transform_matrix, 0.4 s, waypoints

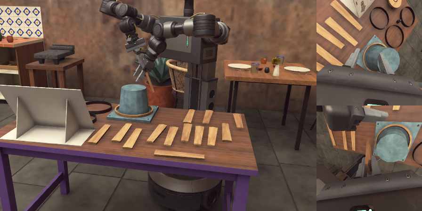R 421 -10 1072, -25 27 -93, 75 -55 -36, 13. L 523 74 1006, 33 -39 -86, -44 -87 23, 54. Base. Camera 1495 1272 1380, -65 -69 -33, -73 68 2
right matrix: 0.612 0.749 -0.252 0.421 0.788 -0.554 0.268 -0.010 0.061 -0.363 -0.930 1.072; gripper: 0.013
left matrix: 0.836 -0.438 0.331 0.523 -0.301 -0.870 -0.390 0.074 0.459 0.226 -0.859 1.006; gripper: 0.054
base: 0.000 0.000 0.000

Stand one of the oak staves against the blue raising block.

right matrix: 0.475 0.875 -0.094 0.351 0.880 -0.472 0.057 -0.010 0.005 -0.110 -0.994 1.025; gripper: 0.000
left matrix: 0.971 -0.074 0.226 0.566 -0.014 -0.966 -0.257 0.088 0.237 0.247 -0.940 0.951
